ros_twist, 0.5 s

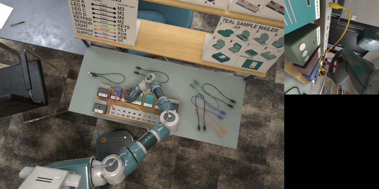R 446 -211 971, 26 85 -45, -95 31 4, 0, tips 19 35 106, 19 56 108, 7 45 62, -10 44 55, -22 42 51. Base. Camera 237 -317 2155, 16 -1 -99, -12 -99 -1

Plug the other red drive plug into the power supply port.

twist: {linear: {x: -0.002, y: -0.004, z: -0.048}, angular: {x: -0.01, y: -0.08, z: 0.00}}
gripper: {position: 0.000}
thumb: {thumb_x: 0.000, thumb_y: 0.000, thumb_z: 0.000}
index: {index_x: 0.000, index_y: 0.000, index_z: 0.000}
middle: {middle_x: 0.000, middle_y: 0.000, middle_z: 0.000}
ring: {ring_x: 0.000, ring_y: 0.000, ring_z: 0.000}
little: {little_x: 0.000, little_y: 0.000, little_z: 0.000}
cmd_vel: {linear: {x: 0.000, y: 0.000}, angular: {z: 0.000}}
